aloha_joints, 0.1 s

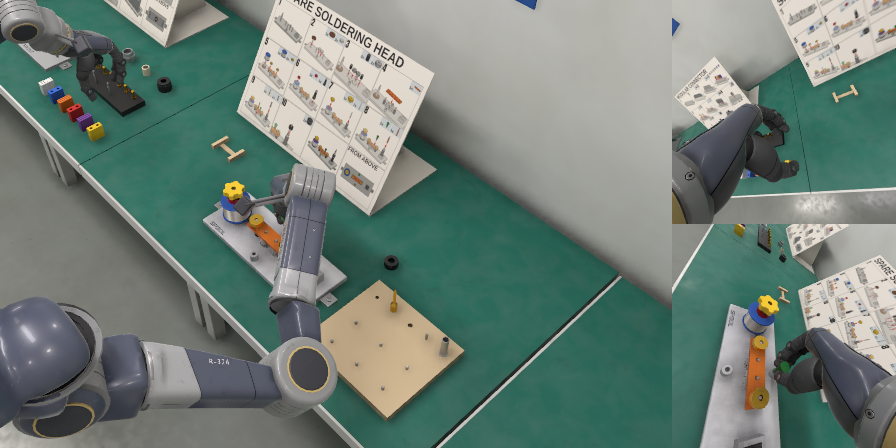R joints 22 66 -69 70 77 -63 -27, 581 -6 60, 3 5 -100, 43 90 5, 3, tips 15 38 124, 24 56 125, 6 55 125, -10 42 56, -22 42 51. L joints 84 102 -84 103 81 -64 39, 481 399 192, 0 -1 -100, -97 -26 1, 48, tips 15 -15 124, 24 -78 125, 6 -78 125, -10 -40 66, -21 -39 60. Torso joints 508. Base. Camera 10 -756 1097, 45 49 -74, 73 -68 0
[1.469, 1.777, -1.458, 1.797, 1.410, -1.110, 0.688, 0.50, 0.015, -0.015, 0.124, 0.024, -0.078, 0.125, 0.006, -0.078, 0.125, -0.010, -0.040, 0.066, -0.021, -0.039, 0.060, 0.385, 1.157, -1.202, 1.215, 1.344, -1.099, -0.467, 0.03, 0.015, 0.038, 0.124, 0.024, 0.056, 0.125, 0.006, 0.055, 0.125, -0.010, 0.042, 0.056, -0.022, 0.042, 0.051, 0.508, 0.000, 0.000, 0.000]

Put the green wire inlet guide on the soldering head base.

[1.469, 1.778, -1.458, 1.797, 1.410, -1.110, 0.688, 0.51, 0.015, -0.015, 0.124, 0.024, -0.078, 0.125, 0.006, -0.078, 0.125, -0.010, -0.040, 0.066, -0.021, -0.039, 0.060, 0.375, 1.160, -1.194, 1.194, 1.356, -1.102, -0.479, 0.00, 0.016, 0.049, 0.121, 0.022, 0.049, 0.123, 0.006, 0.051, 0.123, -0.010, 0.042, 0.056, -0.021, 0.041, 0.052, 0.508, 0.000, 0.000, 0.000]
